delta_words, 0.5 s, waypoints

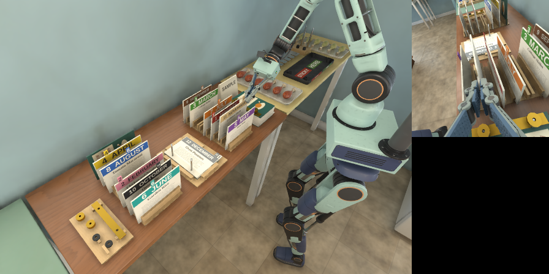R 194 589 864, -53 62 -58, -74 0 67, 3. Base. Camera 744, 2 69 72, 100 -2 0

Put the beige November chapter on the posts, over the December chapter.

R left 29 up 65 near 22 tipnear 10 cw 7 close 3 B500500500
